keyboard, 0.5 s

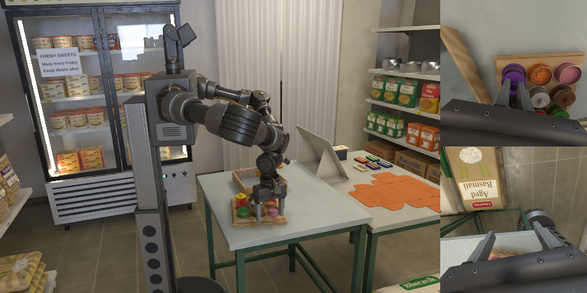R 146 609 1029, 0 100 0, -93 0 -37, 80. L 199 693 1425, 0 100 0, -26 0 -96, 15. Camera 786, -2 31 95, 100 5 0

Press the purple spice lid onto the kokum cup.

L> a1 f31 s1 x15
